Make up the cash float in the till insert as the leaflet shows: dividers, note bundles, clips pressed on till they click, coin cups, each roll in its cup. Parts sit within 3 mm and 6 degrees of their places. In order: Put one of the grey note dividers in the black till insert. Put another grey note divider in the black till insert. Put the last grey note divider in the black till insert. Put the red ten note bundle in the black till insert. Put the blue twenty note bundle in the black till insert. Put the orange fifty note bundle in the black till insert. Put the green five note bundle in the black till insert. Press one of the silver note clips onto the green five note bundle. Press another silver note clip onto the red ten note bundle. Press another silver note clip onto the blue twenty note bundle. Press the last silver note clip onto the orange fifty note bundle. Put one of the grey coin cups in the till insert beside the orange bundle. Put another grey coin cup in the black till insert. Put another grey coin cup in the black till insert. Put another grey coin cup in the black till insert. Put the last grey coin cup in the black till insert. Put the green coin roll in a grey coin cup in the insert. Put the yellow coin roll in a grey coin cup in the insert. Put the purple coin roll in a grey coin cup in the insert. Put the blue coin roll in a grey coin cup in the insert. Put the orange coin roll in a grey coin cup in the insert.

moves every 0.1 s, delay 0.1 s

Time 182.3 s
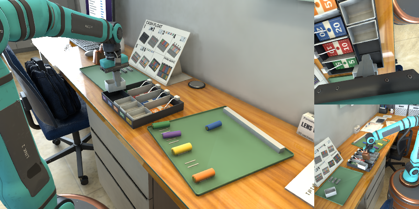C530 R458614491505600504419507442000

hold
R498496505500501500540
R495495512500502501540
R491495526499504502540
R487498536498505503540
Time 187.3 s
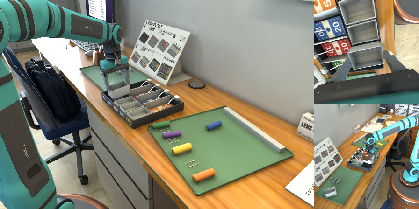C530 R458615491505600505419507442087

R499508499
R499506498
R498504497
R499505498498500501500
R501507499495500503500
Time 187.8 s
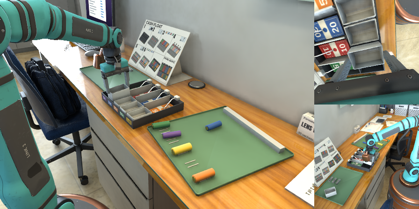C530 R458618491505600505419507442087

R502512500494500503500
R501515501493500502500
R499513500496500500500
R499509500
hold
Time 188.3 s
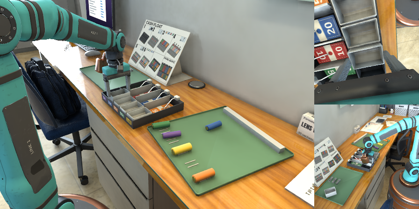C530 R458624492503600496419500442087

R499501500
R499501500501500501500
R499503499503500502500
R500504498504500502500
R500504498504500502500
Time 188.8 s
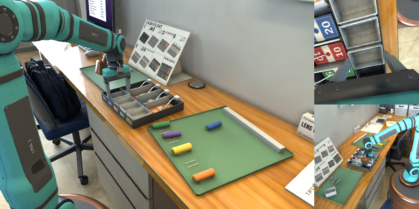C530 R458626492502600497419500442087

hold
R500503499
R500500499
hold
hold
R500499499501501500514
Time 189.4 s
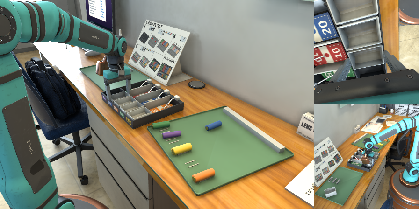C530 R458627491500600500419500442087

R500499499501501500510
hold
R499499499500500500500
R499495499
R499487499
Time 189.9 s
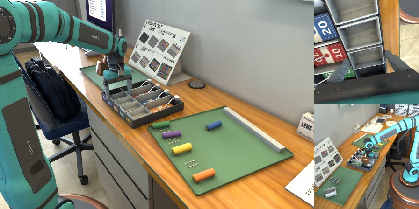C530 R458627492500600501418500442097

R499480502500499500500
R496476509500497500500
R492480523500494500500
R486487541500491500500
R482494556500488500507
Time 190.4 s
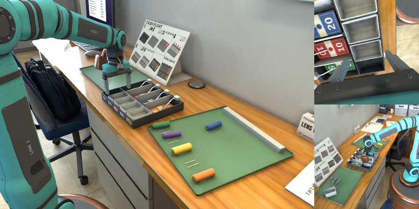C530 R457620495500600501420500440097

R478498565500486500500
R477499569500485500500
R476499570501485500500
R476499570501485500500
R476499570501484500500
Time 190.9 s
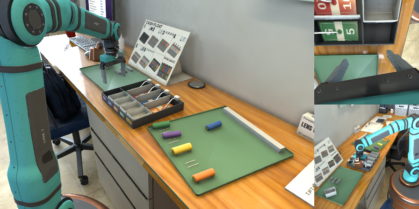C530 R448619523500600500435500424104

R476499570500484500500
R477499571500484500500
R477499570501485501500
R477499570501485501500
R476498570501485500500
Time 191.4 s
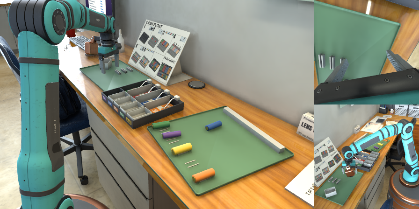C530 R437619555500600499455500411104

R476499571501485500500
R476499570501484500500
R477499569501485500500
R478500565501486500500
R481502557500487500500
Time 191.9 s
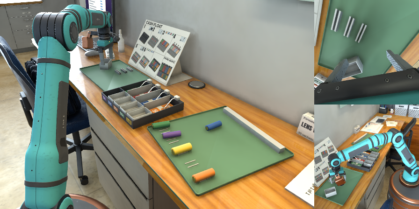C530 R426619587500600500478500403104

R486505544500490500500
R490508529501493500500
R494507515
hold
hold
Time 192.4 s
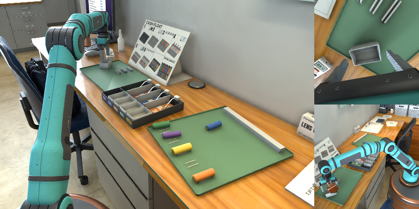C530 R420622606500600500492500400104

R500499499500500500500
hold
hold
R499504499500501500500
R499509499
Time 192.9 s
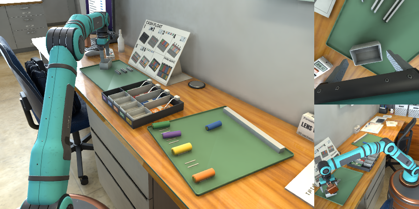C530 R420622607500600500492500400104

R499512499500501500500
R499510499
R499505499
hold
hold
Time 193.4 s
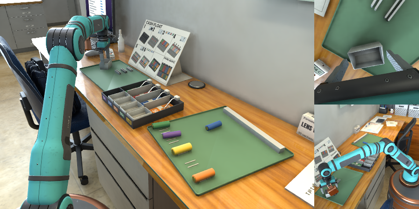C530 R419627607500600500491500400104

hold
R500499499500500500460
R500499499500500500460
R500498499500500500460
R500498499500500500490
R500498499500500500490
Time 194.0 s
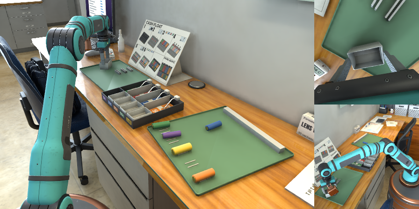C530 R420627607500600500491500400087

R499498498500500500490
R499497498
R499489498
R500479498
R502465491501502500500
R505457481501505500500
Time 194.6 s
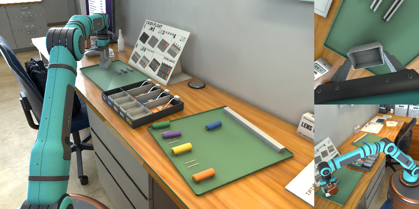C530 R420623606500600500491500400087

R510461461501509500500
R515472444501513500500
R519484430501516499500
R520491424501517499500
R521497422501518499500
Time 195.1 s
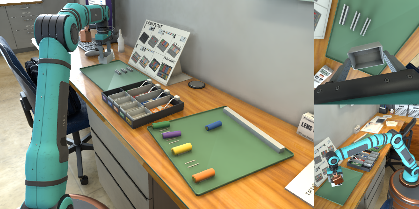C530 R426611586500600502473502404087

R521498422501518500500
R521498422501518499500
R521498421501518499500
R521498421501518499500
R521498421501518499500
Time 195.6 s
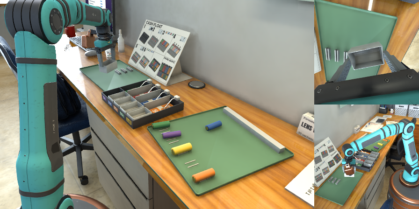C530 R436611551502600504448504415087

R522498422501518499500
R521498422501518499500
R521498425501518499500
R519498430500516499500
R515501444500513499500
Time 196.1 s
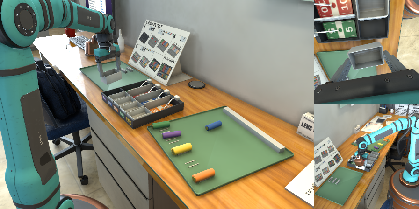C530 R446611517504600505426506433087

R510504460500509499500
R506508477500505499500
R503510489
R501507496
hold
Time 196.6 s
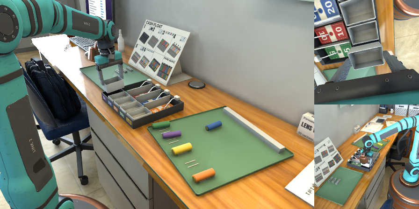C530 R450614503505600504419507442087

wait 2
R499502499500501500500
R499505500
R499509500
R499509499
R499507498
